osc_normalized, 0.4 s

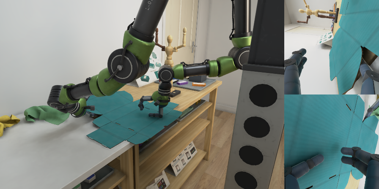R 391 -33 21, 62 29 -73, 66 31 68, 37, tips 0 -26 126, 12 29 130, -12 29 130. L 582 129 92, 26 -96 -10, -3 10 -99, 126, tips 0 74 145, 12 -71 147, -12 -71 147. Base. Camera -169 694 436, 59 -74 -32, -79 -62 -1

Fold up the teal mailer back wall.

[0.005, 0.001, -0.006, 0.002, 0.007, 0.005, 0.28, 0.000, -0.024, 0.015, 0.000, 0.000, 0.000, 0.000, 0.000, 0.000, -0.152, 0.020, 0.295, -0.062, -0.005, -0.187, -1.00, 0.000, 0.002, 0.000, 0.000, 0.000, 0.000, 0.000, 0.000, 0.000, 0.000, 0.000, 0.000]
